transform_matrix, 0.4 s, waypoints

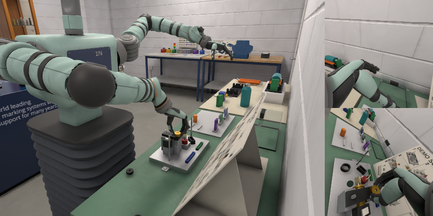R 371 115 107, 0 1 -100, 77 64 0, 18, tips 13 23 104, 20 54 105, 5 54 105. L 408 513 340, 49 -59 -64, -77 -64 0, 81, tips 13 9 104, 18 -86 105, 4 -88 105. Base. Camera 682 -500 469, -49 80 -36, 86 52 -2
right matrix: -0.638 0.770 0.001 0.371 0.770 0.638 0.005 0.115 0.004 0.004 -1.000 0.107; gripper: 0.018; thumb: 0.013 0.023 0.104; index: 0.020 0.054 0.105; middle: 0.005 0.054 0.105
left matrix: 0.408 -0.769 0.491 0.408 -0.494 -0.639 -0.590 0.513 0.768 -0.002 -0.641 0.340; gripper: 0.081; thumb: 0.013 0.009 0.104; index: 0.018 -0.086 0.105; middle: 0.004 -0.088 0.105
base: 0.000 0.000 0.000

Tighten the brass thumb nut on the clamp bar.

right matrix: -0.159 0.987 -0.003 0.370 0.987 0.159 0.000 0.113 0.000 -0.003 -1.000 0.105; gripper: 0.002; thumb: 0.015 0.045 0.097; index: 0.018 0.042 0.101; middle: 0.005 0.041 0.100
left matrix: 0.403 -0.774 0.488 0.408 -0.498 -0.633 -0.593 0.513 0.768 -0.004 -0.641 0.340; thumb: 0.013 0.010 0.104; index: 0.018 -0.088 0.105; middle: 0.004 -0.087 0.105
